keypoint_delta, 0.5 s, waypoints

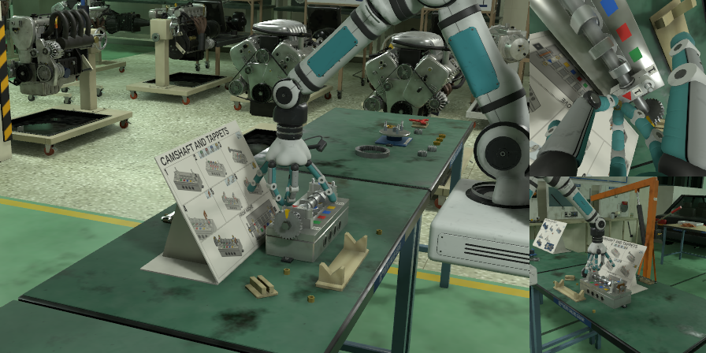R 66 542 1642, -1 100 0, -33 0 -94, 9, tips 0 -12 146, 102 -33 138, 8 10 146, -7 11 147, -100 -33 140. Base. Camera 674, 1 29 96, 100 -3 0

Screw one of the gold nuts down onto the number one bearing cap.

R499499499512499478492500526t500509495i488504507m493495496r505491494l505502503 B500500500
